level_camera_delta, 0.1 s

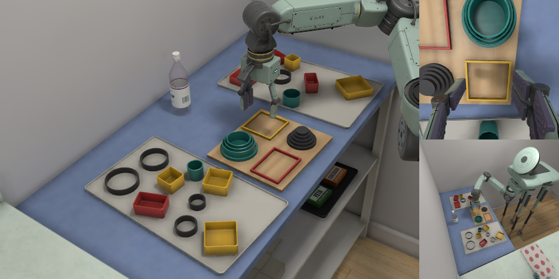R 84 795 1122, -1 100 0, -79 -1 61, 69. Base. Camera 883, -4 62 78, 100 6 0

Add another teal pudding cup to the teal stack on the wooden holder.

R531500540500500500500 B500500500
